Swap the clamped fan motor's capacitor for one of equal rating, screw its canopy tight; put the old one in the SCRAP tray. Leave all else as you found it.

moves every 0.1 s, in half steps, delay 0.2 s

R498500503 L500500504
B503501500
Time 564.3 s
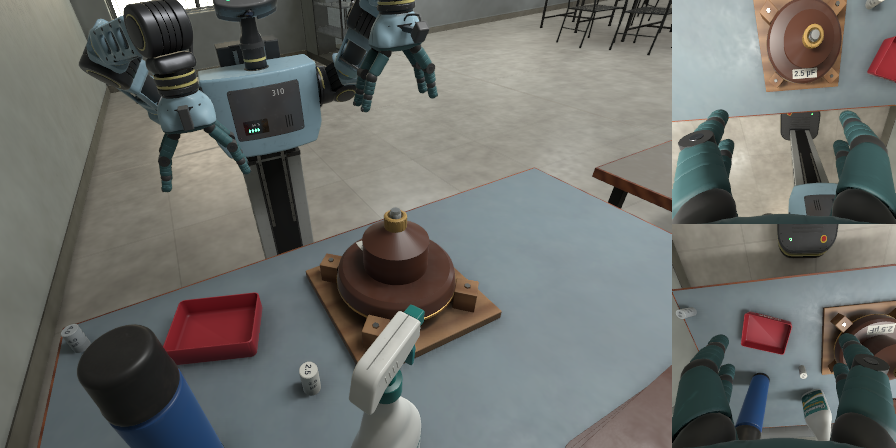C536 R439570394500600500595500532112t519434631i519566631m481566631r481434631e387532449 L524554421500600500405500469111t519566631i519434631m481434631r481566631e519529492

B510504500
R502500501 B520508500
B530511501
B538515501
B544517501
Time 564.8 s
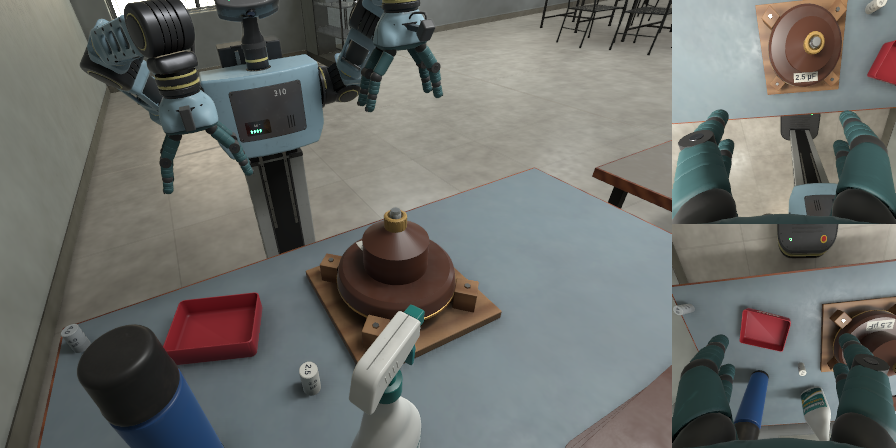C536 R443570388500600500595500532112t519434631i519566631m481566631r481434631e393532442 L528553416501600499405500469111t519566631i519434631m481434631r481566631e524530485

B548519501
B550519502
B550519501
B548518501
B544517501
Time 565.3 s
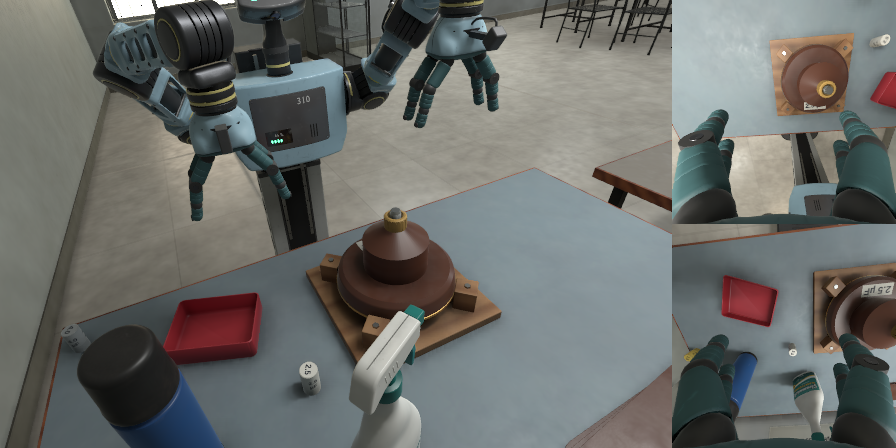C536 R462570367500600500595500532112t519434631i519566631m481566631r481434631e410532421 L547554395500600500405500468111t519566631i519434631m481434631r481566631e542529465

B537515501
B529511501
B520507501
B510504500
hold
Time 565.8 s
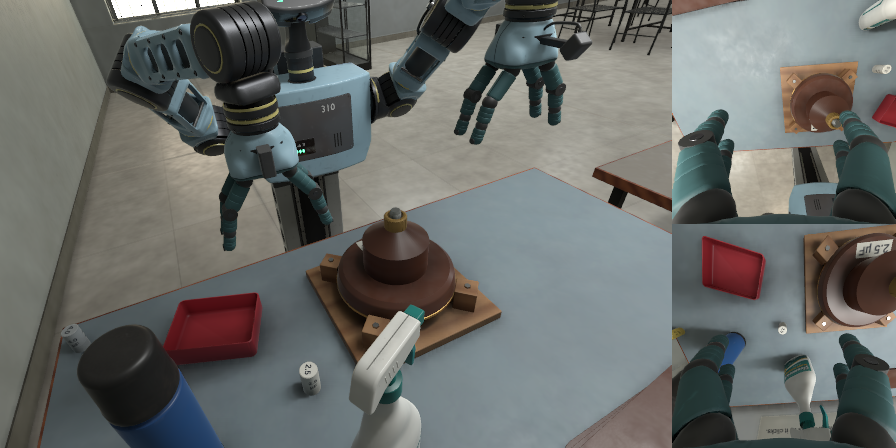C536 R476570351500600500594500533112t519434631i519566631m481566631r481434631e422531407 L560554380500600500405500468111t519566631i519434631m481434631r481566631e555529451

hold
hold
hold
hold
hold
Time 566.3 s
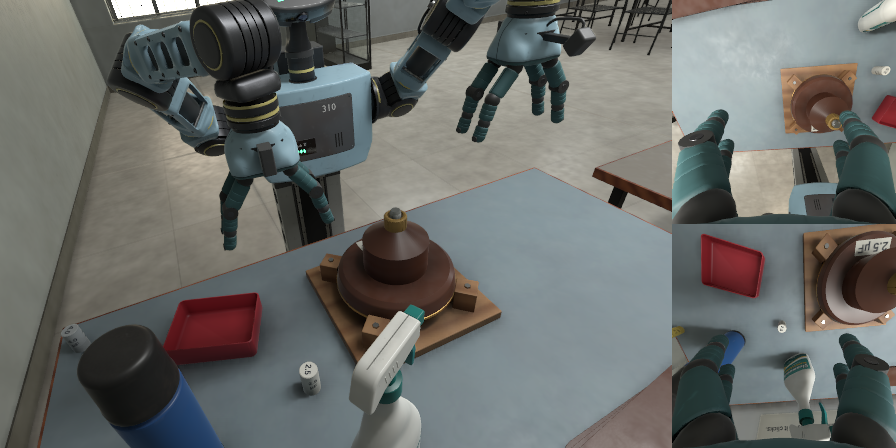C536 R475570351500600500595500533112t519434631i519566631m481566631r481434631e423532406 L560553380500600500405500468111t519566631i519434631m481434631r481566631e555529450

hold
hold
L483510509500516500500t500492500i500508500m500508500r500492500
L467522509500536500500t500488500i500512500m500512500r500488500e520496514
L444538513500564500500t500489500i500512500m500512500r500488500
